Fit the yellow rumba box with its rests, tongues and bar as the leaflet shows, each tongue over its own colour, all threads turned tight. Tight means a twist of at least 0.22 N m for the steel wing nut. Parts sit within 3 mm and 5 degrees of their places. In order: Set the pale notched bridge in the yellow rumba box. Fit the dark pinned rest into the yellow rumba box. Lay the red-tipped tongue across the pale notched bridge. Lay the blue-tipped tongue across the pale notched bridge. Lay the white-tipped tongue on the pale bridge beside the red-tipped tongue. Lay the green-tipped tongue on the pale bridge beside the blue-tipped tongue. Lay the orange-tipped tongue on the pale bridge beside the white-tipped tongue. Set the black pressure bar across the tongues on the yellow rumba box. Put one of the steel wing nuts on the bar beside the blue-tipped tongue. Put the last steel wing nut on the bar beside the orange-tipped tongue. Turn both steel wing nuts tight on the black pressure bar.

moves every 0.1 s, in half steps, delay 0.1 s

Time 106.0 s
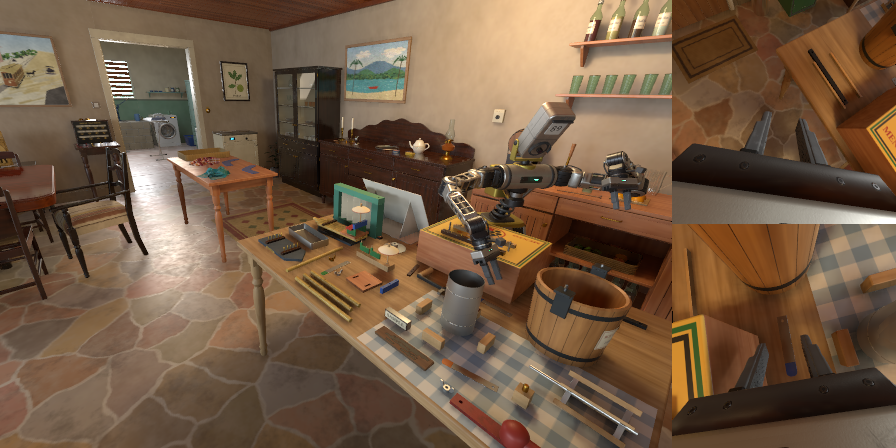C523 R650656492534584457421500438046e629592585 L800605555497584446400500506035e860594610

Re507478493
Re507478493
Re510472490
Re512472488
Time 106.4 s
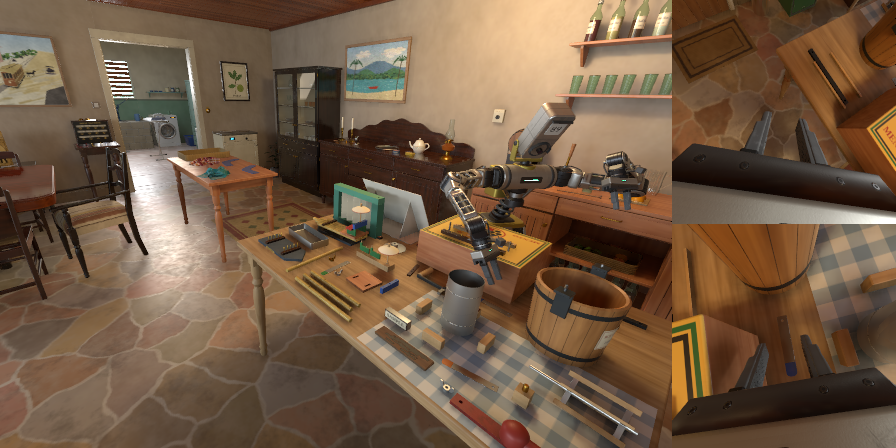C523 R650656492534584457421500438046e630587584 L800604555497584446400500506035e859594610

hold
hold
hold
hold
R500510498
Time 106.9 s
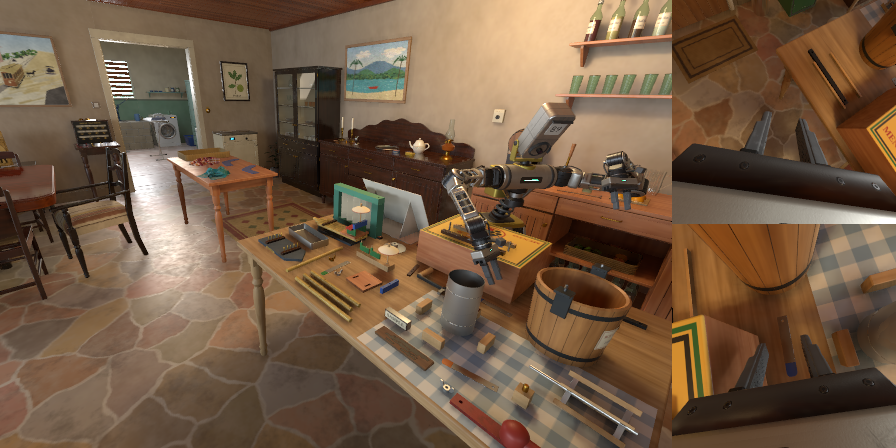C523 R650656492534584457421500438046e631585583 L800604555497584446400500506035e859594610

R503524495
R509546492
R510564490500502500500e513544481
R510574490
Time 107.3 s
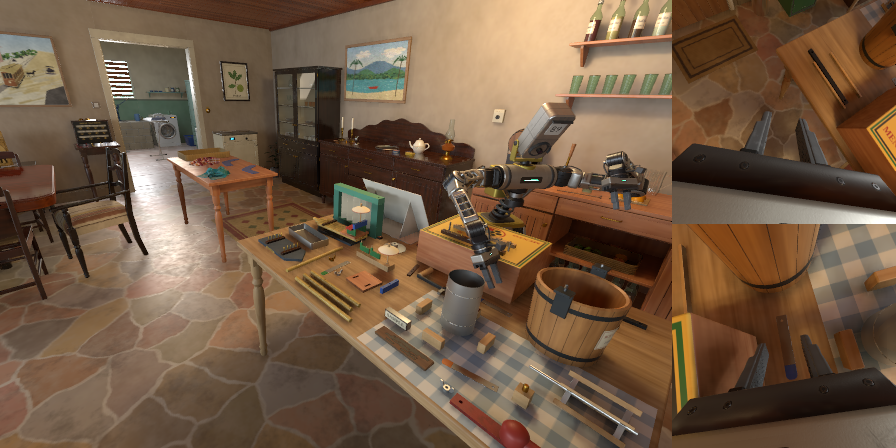C523 R651663490534584457421500438046e634591580 L800605555497584446400500506035e859595610

R507572493
R505560495
R502548498
R500532500
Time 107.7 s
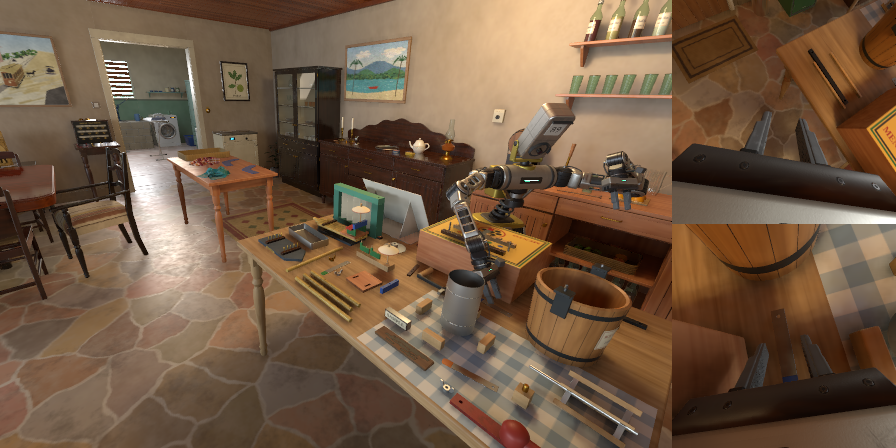C523 R652677489533584457421500439046e637600577 L800604555497584446400500506035e859595610

R500520500
R500510500
hold
R500504500500500500460
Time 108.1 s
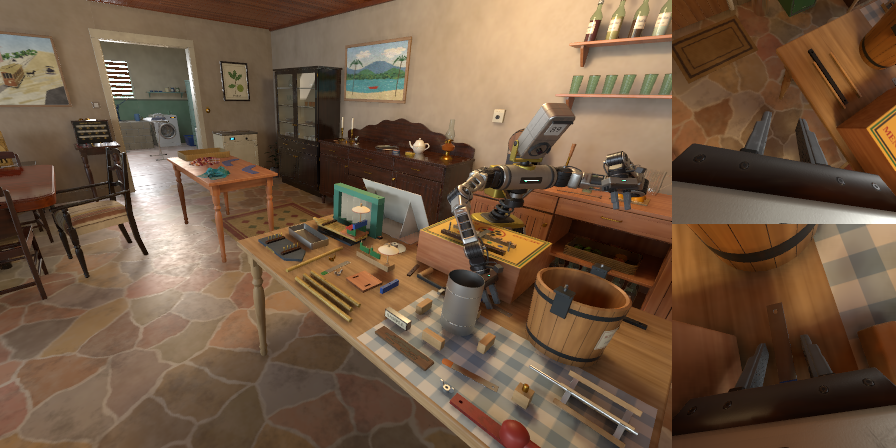C523 R652681489533584457421500439046e638601577 L800604555497584446400500506035e859595610

R500504500500500500460
R500504500500500502474
hold
hold
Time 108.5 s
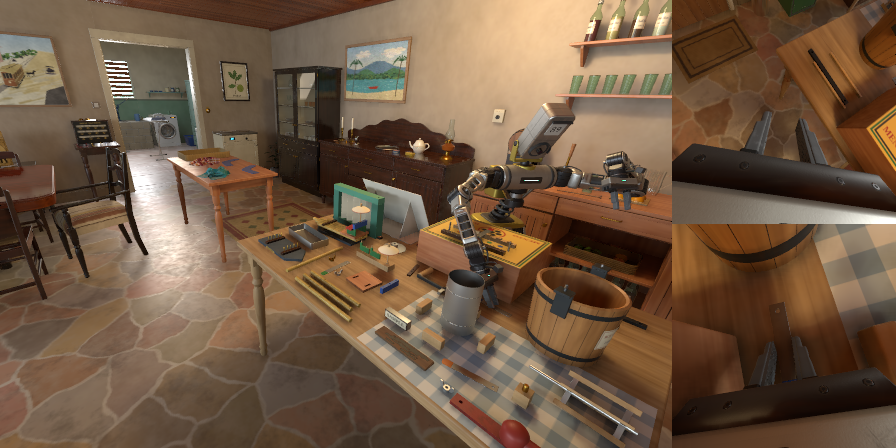C523 R652681489533584456421500439023e638601577 L800605555497584446400500506035e859595610

R500504500502500500500
hold
hold
hold
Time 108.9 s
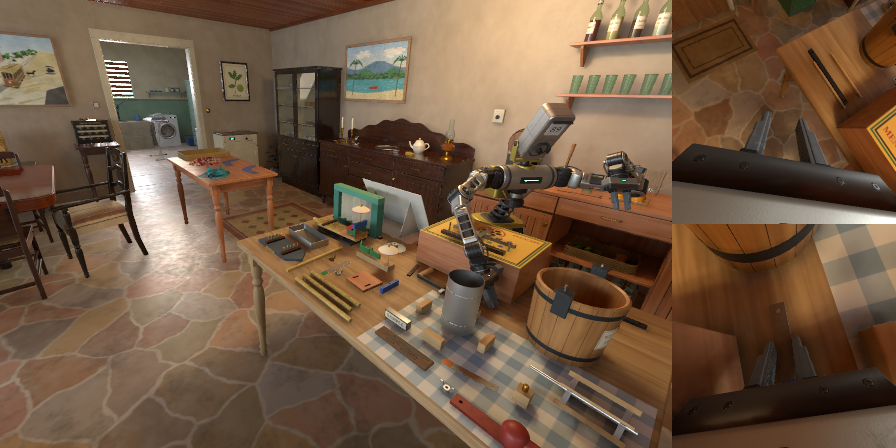C523 R652681489533584457421500439023e638601576 L800605555497584446400500506035e859595610

hold
R500488500
R500468502
R503434504500504500500
R504410509500510500500e465444531
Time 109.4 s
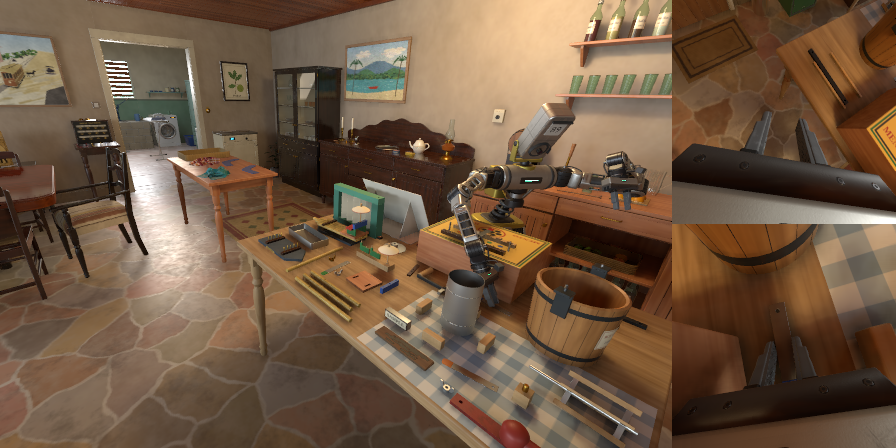C523 R652676489533584457421500439023e636596578 L800605555497584446400500506035e859595610

R507398519500520500500e455446545
R513396528500526498500e453452555
R521386535500532500500e461454552
R521386539502534502500e470462546
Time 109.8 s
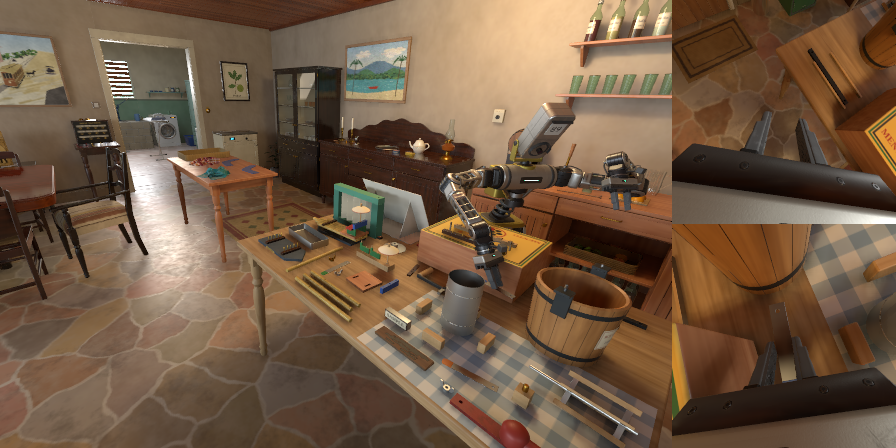C523 R653655493526583452412500452023e626586589 L800605555497584446400500506035e859594610

R515402536502538502500e475478541
R513420536500538500500
R513434538500538500500
R515448538500538500500
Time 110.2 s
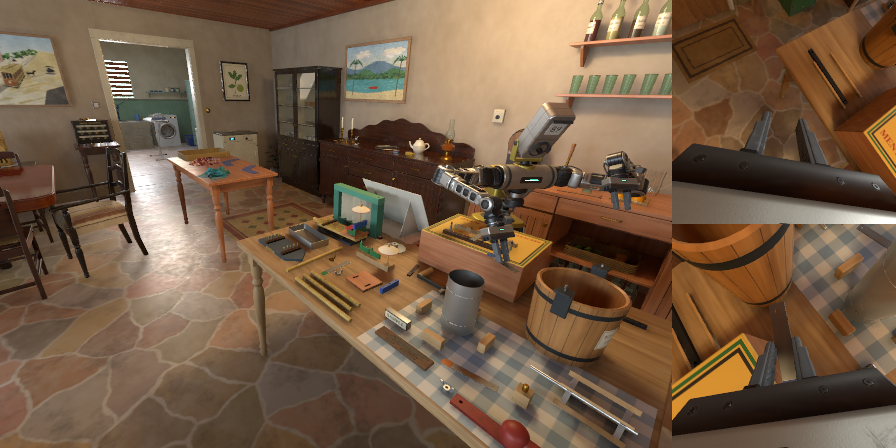C523 R657635501512584447403499477023e622582597 L800605555497584446400500506035e859594610

R515464538502540500500
R513474538502540498500
R513480540500538498500
R513486540500538500500
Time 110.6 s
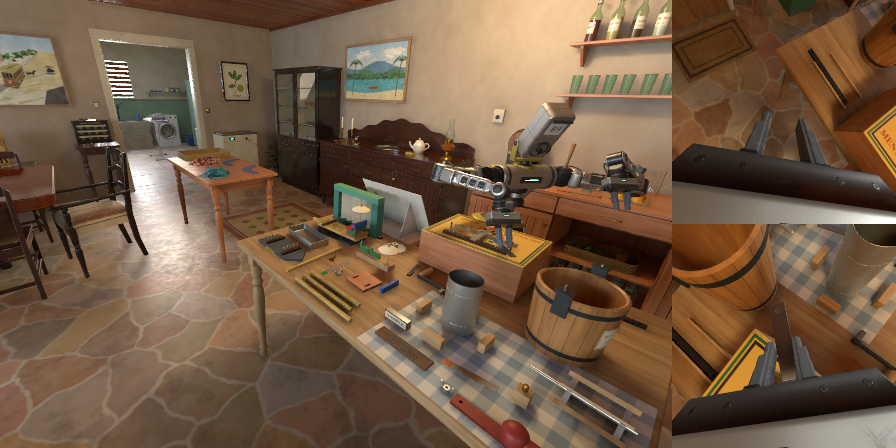C523 R660627510496584446400500507023e621580599 L800605555497584446400500506035e859594610

R515490540500538500500
R517494540500538500500
R516498542502538500500
R514500542502538500500e515480483
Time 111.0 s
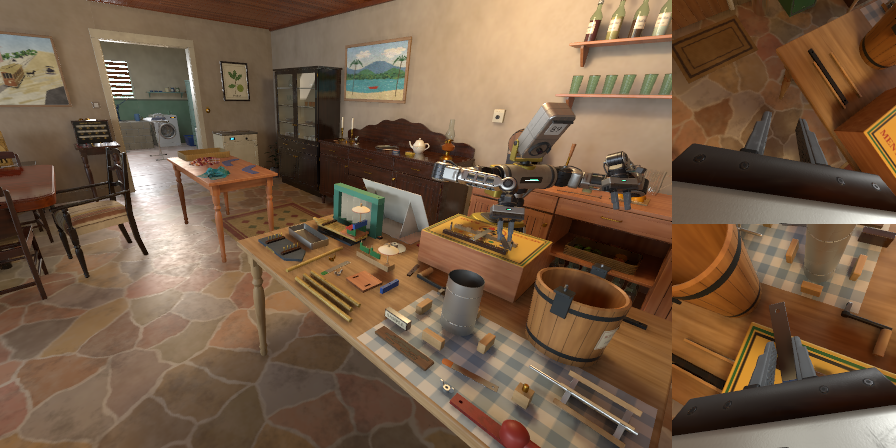C523 R664625519481584448406500534023e623578597 L800605555497584446400500506035e859594610

R514500542500540500500e517476483
R516498542500540500500
R516500542502538500500
R516502542500536500500
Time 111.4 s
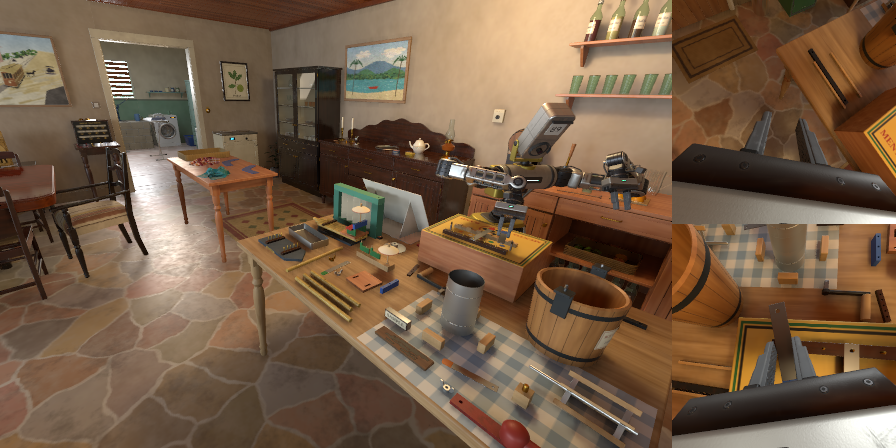C523 R667625528467584456420500560023e627573593 L800605555497584446400500506035e859595610

R513518538500532500500
R512534530500526500500
R505540517502516500500
R501536506
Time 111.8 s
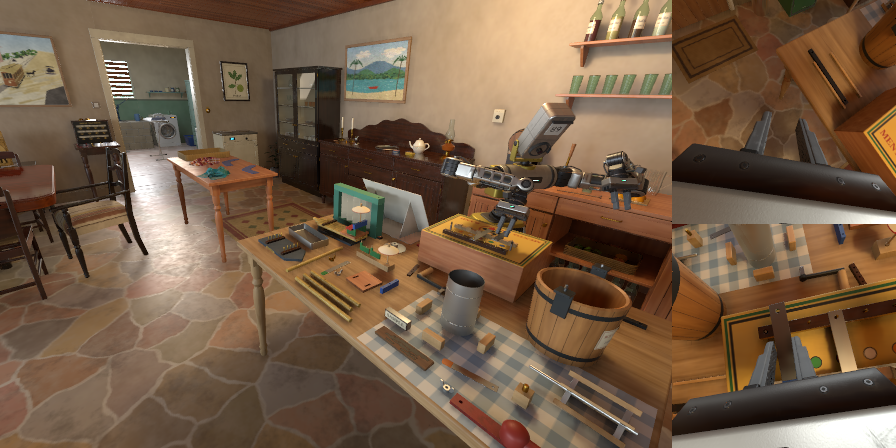C523 R670630535458584464435500576023e630573588 L800604555497584446400500506035e859595610

R500522500
hold
hold
hold
